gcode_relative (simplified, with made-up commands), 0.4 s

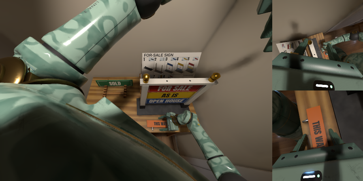R 328 -11 18, -35 47 -81, 80 60 1, 73. L 531 -94 577, 9 -44 -89, -99 -15 -3, 64. Base. Head 38 58. Camera 102 42 717, 42 33 -85, 62 -79 0

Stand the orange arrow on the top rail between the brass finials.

T1 G91 G1 X0.5 Y-0.3 Z0.5 A0.0 B0.1 C0.0 S39.1
